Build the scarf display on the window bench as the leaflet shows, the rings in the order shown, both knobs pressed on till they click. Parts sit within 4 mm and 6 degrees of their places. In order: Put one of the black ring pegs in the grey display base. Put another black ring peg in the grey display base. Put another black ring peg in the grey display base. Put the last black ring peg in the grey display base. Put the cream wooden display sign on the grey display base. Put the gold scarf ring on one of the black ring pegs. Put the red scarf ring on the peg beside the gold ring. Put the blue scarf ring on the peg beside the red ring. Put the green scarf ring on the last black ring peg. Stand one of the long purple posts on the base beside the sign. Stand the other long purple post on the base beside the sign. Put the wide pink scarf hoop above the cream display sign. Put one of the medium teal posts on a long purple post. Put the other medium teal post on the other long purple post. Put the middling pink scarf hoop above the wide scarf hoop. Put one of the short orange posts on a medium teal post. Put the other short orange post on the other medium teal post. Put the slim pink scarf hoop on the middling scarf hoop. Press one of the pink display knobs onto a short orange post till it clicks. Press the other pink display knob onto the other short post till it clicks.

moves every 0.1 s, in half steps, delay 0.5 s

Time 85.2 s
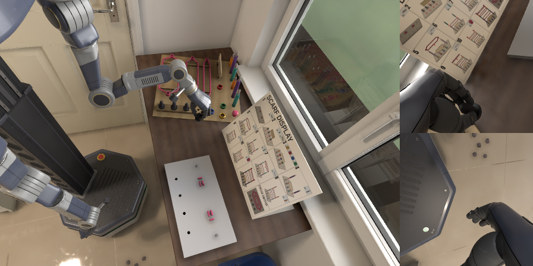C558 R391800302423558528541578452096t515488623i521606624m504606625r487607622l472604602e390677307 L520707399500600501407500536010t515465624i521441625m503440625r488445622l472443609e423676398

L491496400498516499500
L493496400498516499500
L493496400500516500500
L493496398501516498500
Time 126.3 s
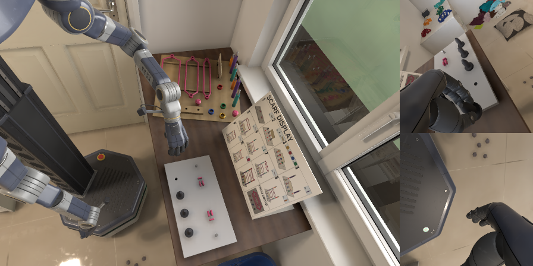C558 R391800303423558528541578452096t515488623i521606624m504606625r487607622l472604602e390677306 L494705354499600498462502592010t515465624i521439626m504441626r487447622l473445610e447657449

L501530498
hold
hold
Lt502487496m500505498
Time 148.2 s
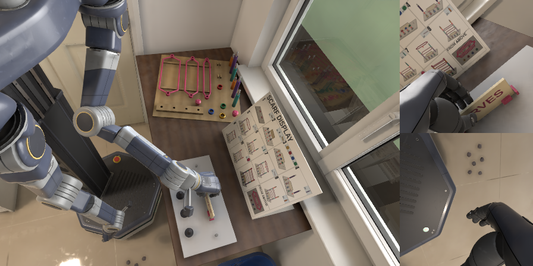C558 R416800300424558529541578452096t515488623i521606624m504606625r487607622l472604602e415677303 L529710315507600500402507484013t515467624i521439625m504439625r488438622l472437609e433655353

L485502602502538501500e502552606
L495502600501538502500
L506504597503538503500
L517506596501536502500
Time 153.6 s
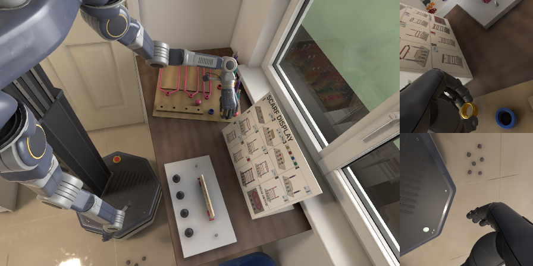C558 R416800300424558529541578452096t515488623i521606624m504606625r487607622l472604602e415677303 L551721418501600500473500596023t515472624i521435625m504434625r488440622l472438609e472661440

L449466422502508501500
L442476409500510500500t501492498m501503500
L442480407499512502500t501491498
L442482409499512502500i499505499e474518474
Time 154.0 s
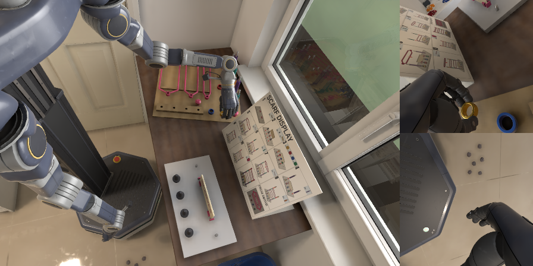C558 R416800300424558529541578452096t515488623i521606624m504606625r487607622l472604602e415677303 L549716415500600500474500597023t515472624i521435625m504434625r488440622l472438609e470662440

L442484409499512502500e476516475
L442484409500510500500m500504498e479516471
L442484409500512500500
L444482410500512500500
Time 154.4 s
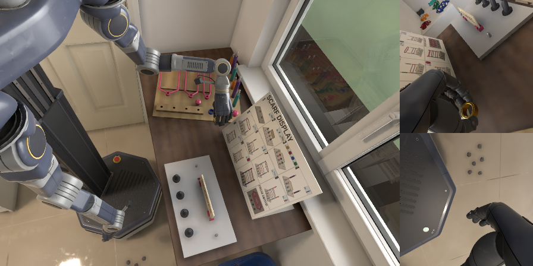C558 R416800300424558529541578452096t515488623i521606624m504606625r487607622l472604602e415677303 L539710399500600501480499598022t515472624i521435625m504434625r488440622l472438609e463667436

L444482410499510502500
L442484409499510502500
L441484411500512500500
L441484411500512500500
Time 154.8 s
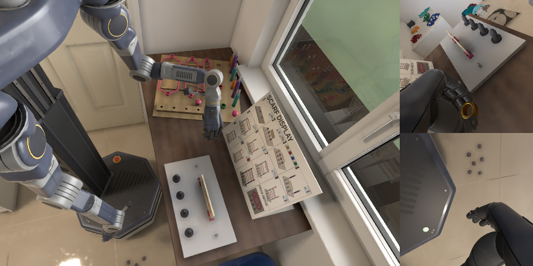C558 R416800300424558529541578452096t515488623i521606624m504606625r487607622l472604602e415677303 L525707376500600501490499600022t515472624i520435626m504434625r488440622l472438609e456672428

L441486411500510500500
L443496412500508500500e530496490
L448510419500508500500t501491498i500506498
L466530449500506500500t501489497i500507498
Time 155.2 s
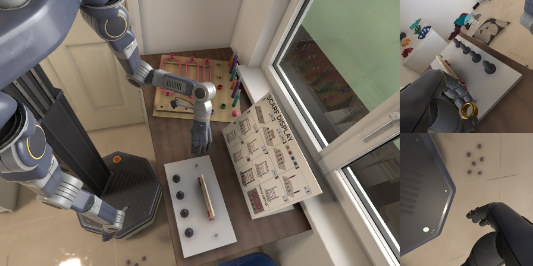C558 R416800300424558529541578452096t515488623i521606624m504606625r487607622l472604602e415677303 L512703355499600502499498600022t515472624i520435626m504434625r488440622l472438609e456674422

L485544479
L495532496
Lt500493498i500504499m500503499
hold
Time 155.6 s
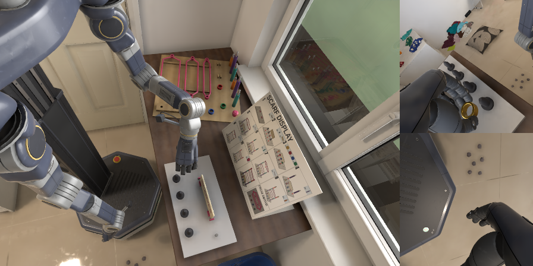C558 R416800300424558529541578452096t515488623i521606624m504606625r487607622l472604602e415677304 L501702338499600503505497600022t515472624i520435625m504434625r488440622l472438609e460673420

hold
hold
hold
L499498502
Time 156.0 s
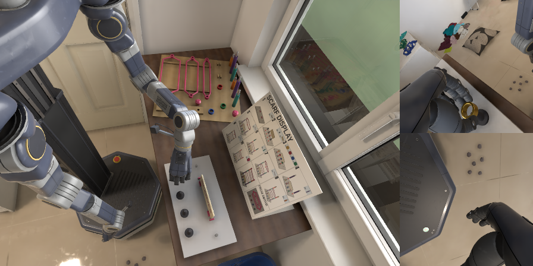C558 R416800300424558529541578452096t515488623i521606624m504606625r487607622l472604602e415677304 L498709333499600503507497600022t516472624i521435625m504434625r488440622l472438609e460674418

hold
hold
L499500502
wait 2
L501508502
L503518503
L502522501
L500524500
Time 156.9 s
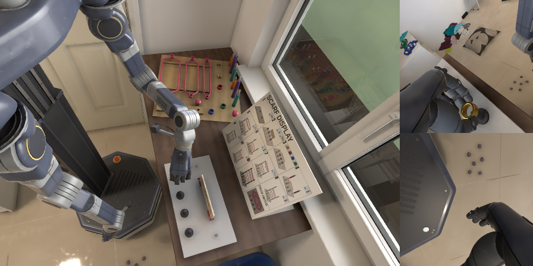C558 R416800300424558529541578452096t515488623i521606624m504606625r487607622l472604602e415677304 L499709333499600502507498600022t515472624i521435625m504434625r488440622l472438609e459674418

L498526499
L498526501
L498520501
L499516502
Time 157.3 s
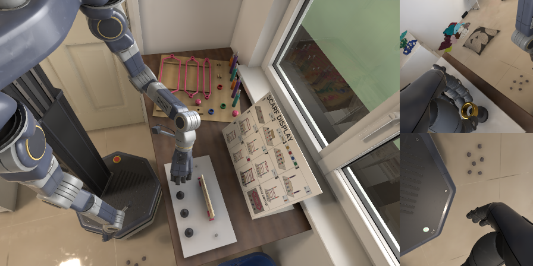C558 R416800300424558529541578452096t515488623i521606624m504606625r487607622l472604602e415677304 L499712334499600502507498600022t515472624i521435625m504434625r488440622l472438609e459674418

L499512502
L498508499
hold
hold
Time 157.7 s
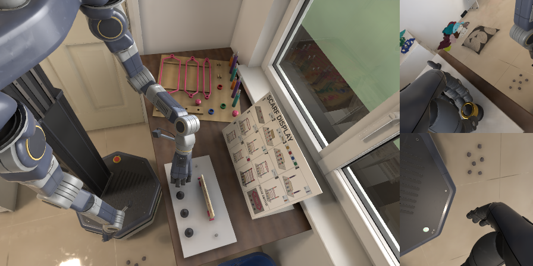C558 R416800300424558529541578452096t515488623i521606624m504606625r487607622l472604602e415677304 L499718334499600502507498600022t515472624i521435625m504434625r488440622l472438609e457675417

hold
Lt501496500i500502500m500501500
Lt500501500i500501500m500501500
Lt500501500i500498500m500498500r500498500l500498500
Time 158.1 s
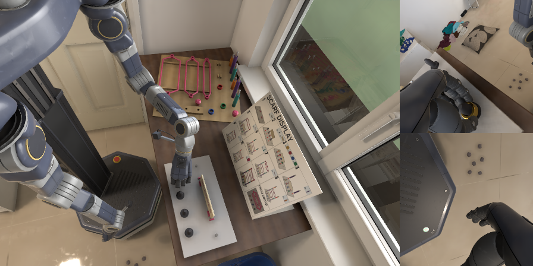C558 R416800300424558529541578452096t515488623i521606624m504606625r487607622l472604602e415677304 L499720334499600502507498600022t515472624i521435625m504435625r488440622l472438609e456675417

Lt500502500i500497500m500497500r500497500l500497500
Lt500503500i500496500m500496500r500495500l500495500
Lt500505500i500494500m500495500r500491500l500491500
Lm500496500r500490500l500490500
Lr500492500
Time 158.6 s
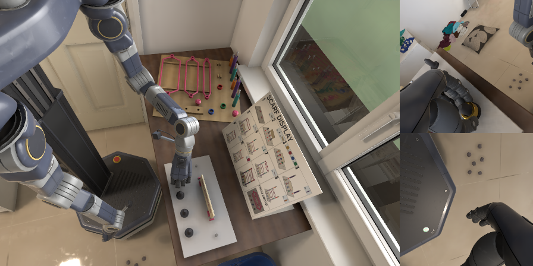C558 R416800300424558529541578452096t515488623i521606624m504606625r487607622l472604602e415677304 L499720334499600502507498600024t515473624i521435626m504434625r488440622l472438609e456675417

hold
hold
L499484502
L499460502
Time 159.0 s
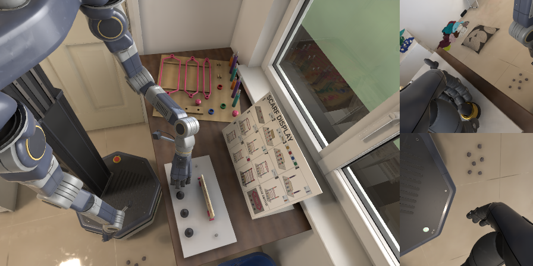C558 R416800300424558529541578452096t515488623i521606624m504606625r487607622l472604602e415677304 L499720334499600502507498600033t515478624i521429625m504429625r488432622l472430609e456675417

L503442511500496500500i500499500m500499500l500499500
L509434527500490500500
L519446553500480500500e470504504
L528470578500474500500
